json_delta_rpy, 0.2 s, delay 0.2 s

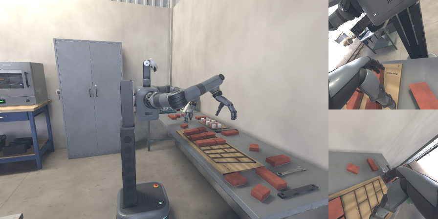R 519 -399 252, -1 0 -100, 57 -82 -1, 96, tips 17 -13 122, 29 106 123, 6 107 125, -18 107 121. L 428 29 103, 1 -1 -100, 70 72 0, 88, tips 17 6 124, 28 -99 125, 6 -99 125, -13 -40 67. Base. Camera -109 -1358 530, 21 95 -22, 98 -22 1

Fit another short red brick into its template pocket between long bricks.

{"left": {"position": {"x": 0.5, "y": 27.5, "z": -18.7}, "rotation": {"roll": 0.2, "pitch": 0.3, "yaw": -6.7}}}
